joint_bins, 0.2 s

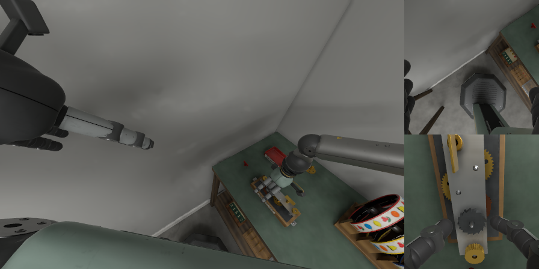R joints 94 53 -122 113 -63 -9 18, 438 -292 95, 0 -1 -100, -63 78 -1, 41, tips 0 -31 145, 23 102 129, 0 28 147, -23 101 131. L joints 23 132 65 144 -66 67 -82, 244 194 593, 42 0 -91, 0 -100 0, 126, tips 0 76 145, 23 -74 147, 0 -74 147, -23 -74 147. Torso joints 847. Base. Camera 132 12 752, 66 10 -74, 15 -99 0

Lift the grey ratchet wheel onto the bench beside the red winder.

125 127 128 126 130 127 126 51 128 133 128 128 128 128 128 125 128 128 128 128 128 128 128 128 128 128 128 255 128 128 128 128 128 128 128 128 128 128 128 128 128 128 128 128
